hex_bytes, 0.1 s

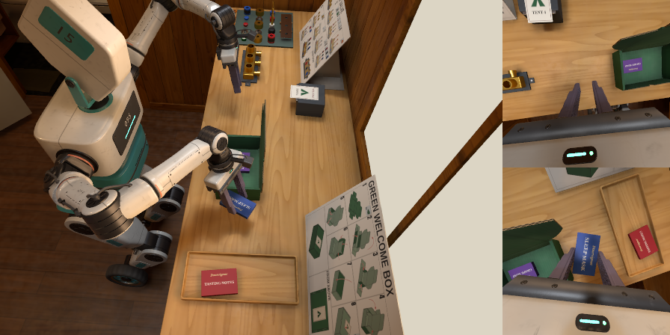R -20 913 524, 23 96 -14, -50 -1 -86, 54. L -29 846 971, 17 98 -9, -4 -9 -100, 30. Base. Camera 1029, 2 81 58, 100 -2 0

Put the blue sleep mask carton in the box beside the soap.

7BD7387F384680A727A7A800800800800800800C44800800800
